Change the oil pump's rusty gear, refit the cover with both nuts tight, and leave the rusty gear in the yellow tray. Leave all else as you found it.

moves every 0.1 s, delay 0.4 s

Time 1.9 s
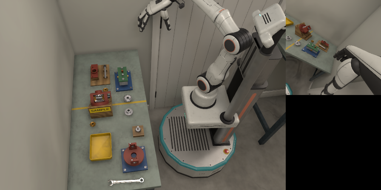C555 R511719525501600501400501497136t521485675i530648677m506649678r482650673l460647646e600678447

hold
Ri499500500m500497500
Ri497500500m500473498r500485502l500497502
Ri494500500m501438479r501441491l502469509
Ri493500499m502425446r502417458l509424494
Rm503448440r503433425l510416453
Rm502480460r502472437l506450436
Rl501488453
Rm500499492r501500493l500502480
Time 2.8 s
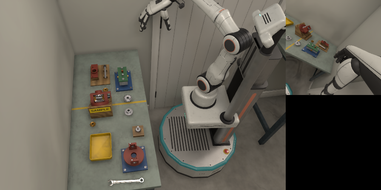C555 R511719525501600501400501497117t521484675i525648677m506597664r483604669l462623654e600678447

Rm500500494r500500497l501501494
Rl501500497 B500504500
Rl501501498 B499513500
Rm500500499 B498527500
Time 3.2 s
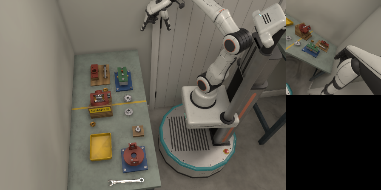C555 R511719525501600501400501497097t521484675i522643678m509562611r485557596l469554590e600678447

B497540500
B496550501
B495557501
B495561500
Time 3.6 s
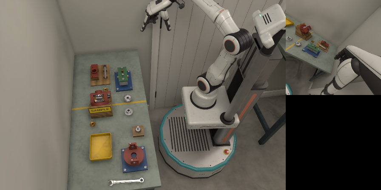C555 R512720522501600500400501497097t521484675i522643678m509562606r486557594l470555585e600678442

B495561500
B496560501
B496554501
B497547500
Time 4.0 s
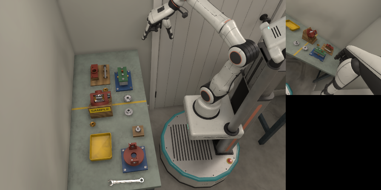C555 R514720499501600501400501497097t521484675i522643678m509562605r486557594l470556584e603678417

B497536500
B498524500
B499511500
hold
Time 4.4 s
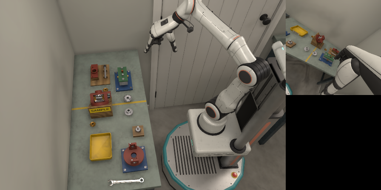C555 R517719473501600501400501497097t521484675i522643678m509562605r486557594l470556584e606678393

hold
hold
hold
R491504504t500501500i499500500
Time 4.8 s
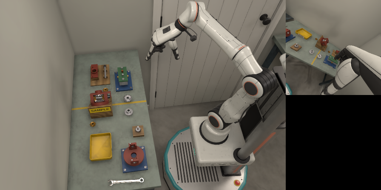C555 R518719464501600501400501497097t521484675i522643678m509562605r486557594l470556584e607678387

R482509510500499501500t500507501i500495500
R472515516500498501500t500512501i500490500
R466518519500498501500t500515501i500489500
R461520520500498501500t500513500i500489499
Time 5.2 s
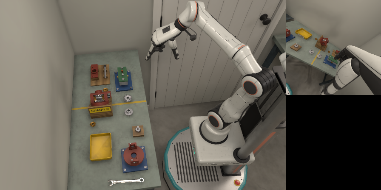C555 R517720465501600501400501497097t521484675i522643678m509562605r486557594l470556584e606678388

R461520520500499502500t500512500i500489500
R461521521500499503500t500512500i500489500
R460521521500498503500t500512500i500487498
R461520521501498503500t500511500i500488494
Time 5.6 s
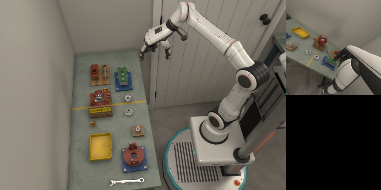C555 R504727472500600500400500494076t522500677i521631678m509562605r486557594l470556584e598677400

R461520521501498503500t500509496i501488485
R461520521t500509490i502488481
R461520521501499502500t501510483i502490487
R463519520501498503500t500505488i501490494
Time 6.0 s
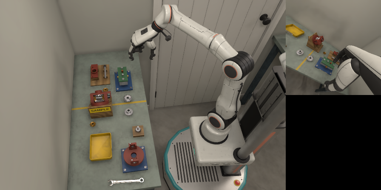C555 R487736481499600499400499491052t522515677i522614677m509562605r486557594l470556584e586678413

R466517518500498503500t501504490
R474513514t501508494i501494500
R483508510501500502500t502511496i501495500
R492503505t501510498
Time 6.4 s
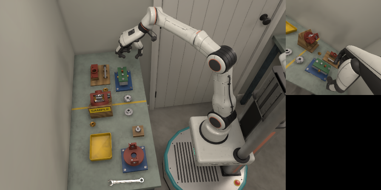C555 R469745490498600499401498489030t523529663i524598657m509562605r486557594l470556584e573684426

R498500501i500497500
Rt500502500
Rt500501500
Rt500502500
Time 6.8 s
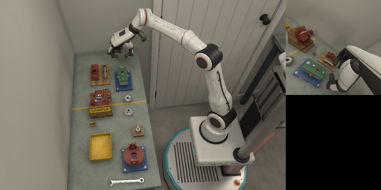C555 R459750496496600499401496487017t524538655i525590657m509562605r486557594l470556584e566689432

Rt500500499i500498499
R501498499t501503498i501495498m500500497r500501497l500500498
R502497499t500501500i500499500m500500501r501500500l500499500
Rt500501501i500501501m500500501r500500501l500500501
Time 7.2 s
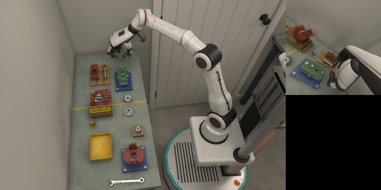C555 R459750496495600499401495487011t524543655i525589657m509562605r486557594l470556584e566688432

hold
hold
R501507498
R501516497
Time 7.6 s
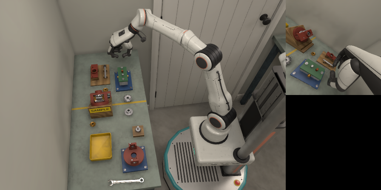C555 R459750496495600499401495487009t524544655i525588657m509561605r486557593l470555585e567688431

R502523496
R503524495
R502520495
R502514496500501500500
R501506498
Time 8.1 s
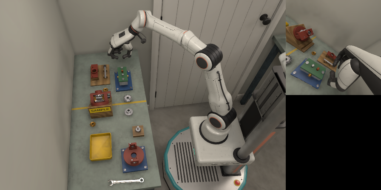C555 R459755495495600499401495487009t524545655i525588657m509561605r486557594l469556585e567688431

R501501499
hold
hold
R502507495
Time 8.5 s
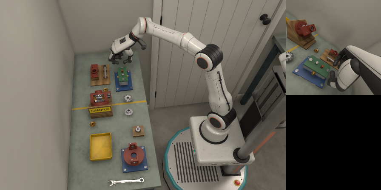C555 R460763493495600499401495488009t524545655i525588657m509561605r486557594l469556585e567687430

R502515491
R501517492
R501511497
R501505500
hold
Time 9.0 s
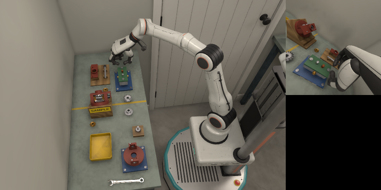C555 R460766492495600499401495488009t524545655i525588657m509561605r486557594l469556585e568687430

hold
R501500500
R503498501i499500499
R509498508
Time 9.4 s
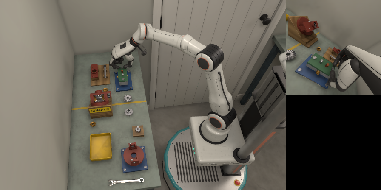C555 R460769491495600499401495488009t525545654i525588657m509561605r486557594l469556585e568687430

R513498513
R509499503
R503499489
R503499481
R502500477
R491501484i501495499
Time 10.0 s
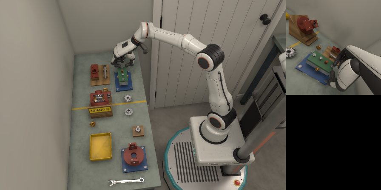C555 R463769495495600499401495488009t524545655i525588656m509562605r486557594l469556585e569687430

R477500492i501495499
R481499504i500499500
R495499514
R499499519
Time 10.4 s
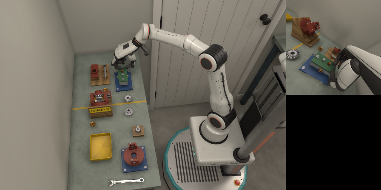C555 R463769488495600499401495488010t524545655i525590657m509561605r486557594l469556585e570685427

R499499521t494501500
R512500518t492502499
R524500514
R519500497500499501500t495503499
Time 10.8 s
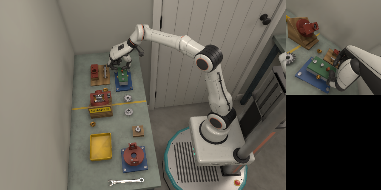C555 R457769489496600498401496488010t531544655i525588657m509561605r486557594l469556585e566688430

R507498485t499501500
R503499480
R503500479
R491501485i501496499
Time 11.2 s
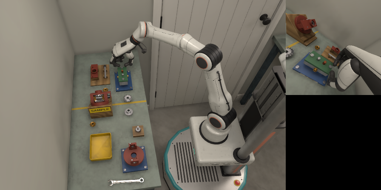C555 R463769495495600499401495488009t525544655i525588657m509561605r486557594l469556585e569687430

R477500494i501495498
R481499504i500499500
R495499513
R499499519
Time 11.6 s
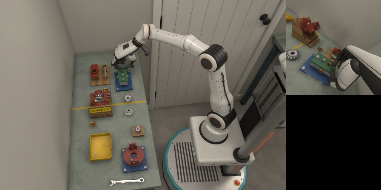C555 R463769488495600500401495488009t524545655i525590657m509561605r486557594l469556585e570685427

R499499521
R512500519t492501500
R525500515t486502499
R519500498
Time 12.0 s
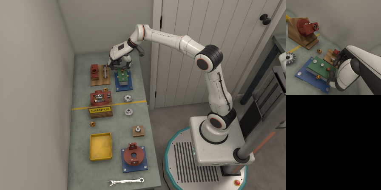C555 R457769489495600499401495487009t531544655i525588657m509561605r486557594l469556585e566688430

R507499485t499501500
R503499480t501500500
R503500478
R491501485i501496499
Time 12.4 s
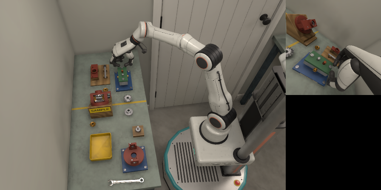C555 R463769495495600499401495488009t524545655i525588657m509561605r486557594l469556585e569687430

R478500493i501496498
R482499505i500499499
R494499513
R499499519
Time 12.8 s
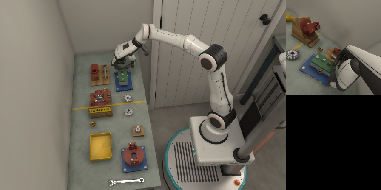C555 R463769488495600500401495488009t524545655i525590657m509561605r486557594l469556585e570685427

R499499520
R511500515t495505499
R525500506t498504499
R521498494t500501500
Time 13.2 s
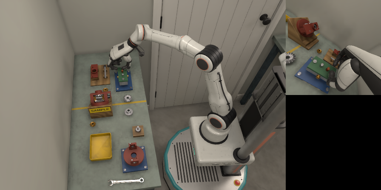C555 R457769490495600499401495487012t528542655i525588656m509561605r486557594l469556585e566688430

R507498485t501500500
R502500480
R503501477
R491501485
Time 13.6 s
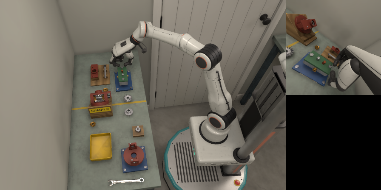C555 R463769495495600499401494487008t523546655i525588656m509561605r486557594l469556585e569687430

R477500494i500496499
R481499504i500499500
R494499513
R499498519
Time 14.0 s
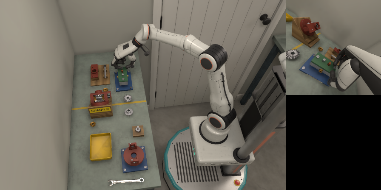C555 R463769488495600500401495488009t524545655i525590657m509561605r486557594l469556585e570685427

R498500520
R510501514t496505498
R525500505
R521498494t500501500
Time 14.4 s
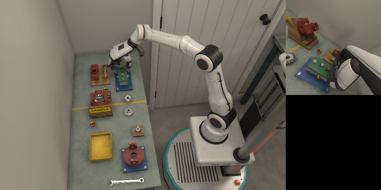C555 R457769490495600499401495487011t528542655i525588657m509561605r486557594l469556585e566688430

R507498485t501499500
R503500481
R504501479
R497501493i501496499
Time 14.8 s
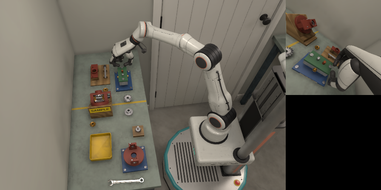C555 R463769495494600499401494487008t523546654i525588657m509561605r486557594l469556585e569687430

R488500507i501495498
R489499509i500498499
Ri499500500
hold
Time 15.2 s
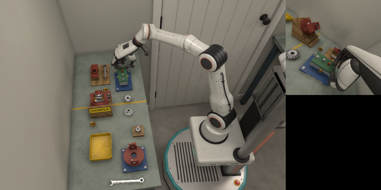C555 R464769488495600499401495488010t524545654i525590657m509562605r486557594l469556585e570685427

Ri500501500
R502499501
R508499508
R513499513
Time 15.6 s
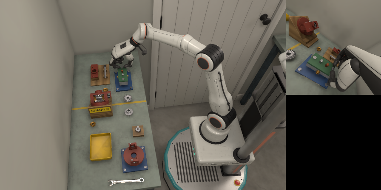C555 R460769491495600499401495487009t524545654i525588656m509561605r486557594l469556585e568687429

R509499503
R502499489
R502499481i500499500
R503500479i501496500
